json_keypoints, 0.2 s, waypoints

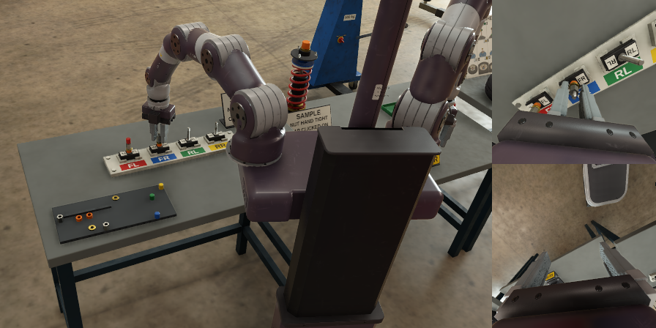R 270 -365 229, 0 0 -100, 0 100 0, 94. L 508 418 71, 0 0 -100, -38 -92 0, 24. Base. Camera -859 378 1013, 78 -15 -60, -12 -99 9
{"right": {"points": [269.8, -365.5, 348.7, 269.5, -422.5, 228.8, 269.5, -308.5, 228.7]}, "left": {"points": [507.9, 417.8, 190.9, 499.3, 397.4, 71.0, 515.9, 437.7, 70.9]}, "base": [0.0, 0.0, 0.000]}

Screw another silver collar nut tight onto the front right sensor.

{"right": {"points": [269.6, -365.6, 348.8, 269.4, -422.6, 228.7, 269.4, -308.6, 228.8]}, "left": {"points": [508.0, 418.1, 190.8, 502.2, 403.5, 70.9, 513.4, 432.1, 70.8]}, "base": [0.1, 0.3, 0.000]}
